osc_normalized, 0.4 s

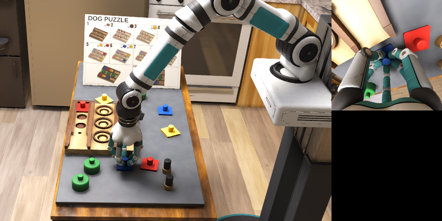R 616 143 47, 0 -1 -100, -13 99 -1, 24, tips 0 -21 146, 19 -6 146, 12 16 146, -12 16 146, -19 -6 146. Base. Camera 668 1356 1033, -12 -83 -54, -99 8 9

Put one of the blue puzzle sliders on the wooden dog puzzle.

[-0.002, 0.000, 0.044, 0.000, 0.000, 0.000, 0.56, 0.000, -0.003, 0.006, 0.004, 0.001, 0.000, 0.006, 0.008, 0.001, 0.000, 0.008, 0.006, -0.009, -0.004, 0.004, 0.000, 0.000, 0.000]
